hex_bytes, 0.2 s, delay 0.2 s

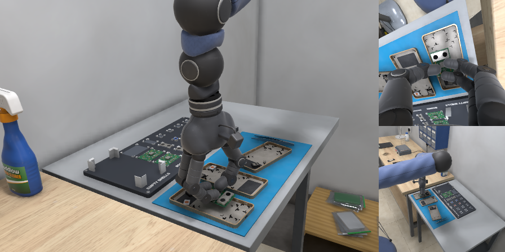R 37 379 599, 8 100 5, -84 9 -54, 1, tips 0 -13 158, 15 12 161, -15 9 159. Base. Camera 407, -1 36 93, 100 4 0

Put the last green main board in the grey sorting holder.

5F185D7BF7F8830A26FFF800800800800800800800800800800800800
